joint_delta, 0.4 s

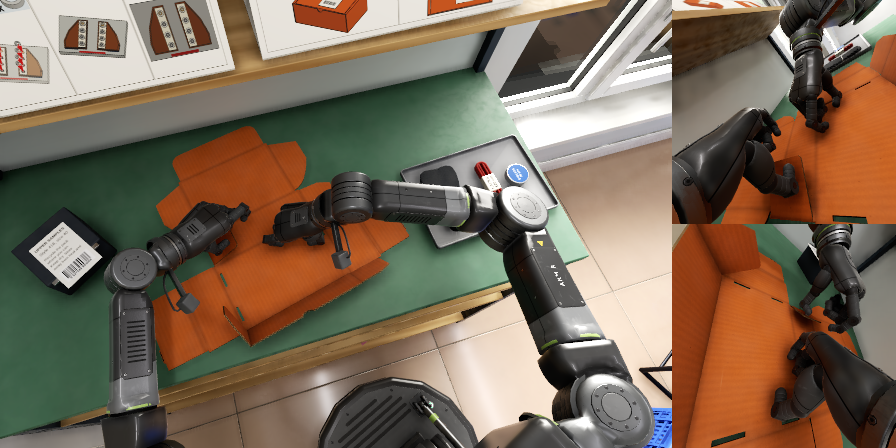R joints 85 33 -69 91 77 -65 0, 577 -63 849, 2 -1 -100, 59 81 1, 30, tips 14 16 107, 16 78 107, 6 43 74, -10 40 66, -22 39 60. L joints 88 21 -69 52 128 -59 -66, 659 19 893, 8 -46 -88, -16 87 -47, 31, tips 16 -15 107, 16 -78 108, 6 -44 74, -10 -40 66, -21 -39 59. Torso joints 176. Base. Camera 308 65 1652, 29 -26 -92, -61 -79 3

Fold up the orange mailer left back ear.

R482502494495496516491501t503499503i499500501m500500500r500500499l500500500 L542494456494488482535499t501500499i500500500m500500499r500500499l501500500 B500500500
